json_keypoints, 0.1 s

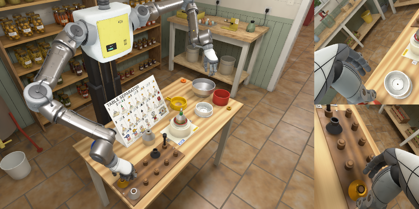R 605 -404 75, -24 -8 -97, 75 62 -24, 56, tips 13 15 134, 26 87 135, 7 87 136, -11 44 71. L 542 406 283, 0 0 -100, -91 41 0, 42, tips 14 -21 134, 26 -80 135, 7 -80 135, -11 -44 71. Base. Camera 1123 -688 971, -54 56 -63, 72 69 -1
{"right": {"points": [634.4, -394.3, 190.6, 576.7, -427.3, 83.7, 633.7, -380.1, 65.5], "thumb": [12.6, 14.5, 134.2], "index": [25.9, 86.9, 135.2], "middle": [6.7, 86.9, 135.6], "ring": [-10.6, 43.5, 71.0]}, "left": {"points": [541.8, 405.6, 402.6, 513.9, 419.1, 282.5, 570.7, 393.3, 282.7], "thumb": [13.8, -21.4, 134.1], "index": [25.7, -80.3, 135.2], "middle": [6.7, -79.9, 135.5], "ring": [-11.1, -43.8, 71.2]}, "base": [0.0, 0.0, 0.000]}

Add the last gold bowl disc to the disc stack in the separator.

{"right": {"points": [634.1, -396.2, 186.2, 576.2, -430.5, 79.8, 633.2, -383.1, 61.0], "thumb": [12.8, 14.7, 134.2], "index": [25.9, 87.1, 135.3], "middle": [6.6, 86.7, 135.5], "ring": [-10.6, 43.6, 70.4]}, "left": {"points": [541.6, 406.2, 402.4, 513.6, 419.6, 282.3, 570.6, 393.7, 282.5], "thumb": [13.8, -21.5, 134.1], "index": [25.7, -80.0, 135.1], "middle": [6.7, -80.0, 135.5], "ring": [-11.1, -44.1, 70.4]}, "base": [0.1, 0.0, 0.000]}
